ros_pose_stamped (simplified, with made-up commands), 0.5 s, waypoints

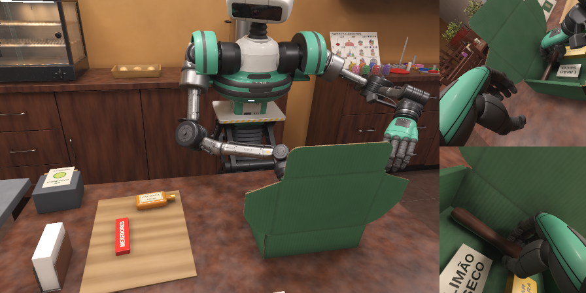R 595 -4 786, 30 0 -95, 95 0 30, 21, tips 15 29 124, 21 66 125, 4 65 125, -13 63 122, -27 63 110. L 530 244 944, 18 -18 -97, -68 69 -25, 42, tips 15 -18 125, 21 -75 125, 4 -75 125, -13 -75 122, -28 -78 109. Base. Camera 1144 -342 1331, -88 17 -44, 18 98 2
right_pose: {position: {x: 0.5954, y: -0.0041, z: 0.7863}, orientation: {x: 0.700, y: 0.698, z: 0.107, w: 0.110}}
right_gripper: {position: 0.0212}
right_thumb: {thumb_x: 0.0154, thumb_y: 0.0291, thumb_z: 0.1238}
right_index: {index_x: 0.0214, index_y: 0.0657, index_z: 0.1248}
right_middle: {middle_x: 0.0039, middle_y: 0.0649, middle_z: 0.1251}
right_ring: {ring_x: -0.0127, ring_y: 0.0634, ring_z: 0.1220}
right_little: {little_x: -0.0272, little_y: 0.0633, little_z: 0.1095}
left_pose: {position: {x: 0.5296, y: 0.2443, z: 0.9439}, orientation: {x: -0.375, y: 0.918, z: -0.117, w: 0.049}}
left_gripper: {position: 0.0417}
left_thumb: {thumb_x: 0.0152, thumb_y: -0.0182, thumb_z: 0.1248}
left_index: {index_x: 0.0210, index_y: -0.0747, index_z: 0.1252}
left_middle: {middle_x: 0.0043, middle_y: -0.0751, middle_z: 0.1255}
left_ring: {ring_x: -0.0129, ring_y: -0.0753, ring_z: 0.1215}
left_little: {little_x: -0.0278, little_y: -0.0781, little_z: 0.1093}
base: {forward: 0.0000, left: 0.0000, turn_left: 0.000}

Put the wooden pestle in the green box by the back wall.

right_pose: {position: {x: 0.5952, y: -0.0049, z: 0.7752}, orientation: {x: 0.701, y: 0.696, z: 0.109, w: 0.109}}
right_gripper: {position: 0.0270}
right_thumb: {thumb_x: 0.0155, thumb_y: 0.0254, thumb_z: 0.1237}
right_index: {index_x: 0.0212, index_y: 0.0689, index_z: 0.1252}
right_middle: {middle_x: 0.0037, middle_y: 0.0681, middle_z: 0.1255}
right_ring: {ring_x: -0.0128, ring_y: 0.0666, ring_z: 0.1222}
right_little: {little_x: -0.0272, little_y: 0.0669, little_z: 0.1095}
left_pose: {position: {x: 0.5294, y: 0.2443, z: 0.9444}, orientation: {x: -0.375, y: 0.918, z: -0.117, w: 0.049}}
left_gripper: {position: 0.0420}
left_thumb: {thumb_x: 0.0151, thumb_y: -0.0183, thumb_z: 0.1248}
left_index: {index_x: 0.0210, index_y: -0.0748, index_z: 0.1252}
left_little: {little_x: -0.0277, little_y: -0.0782, little_z: 0.1093}
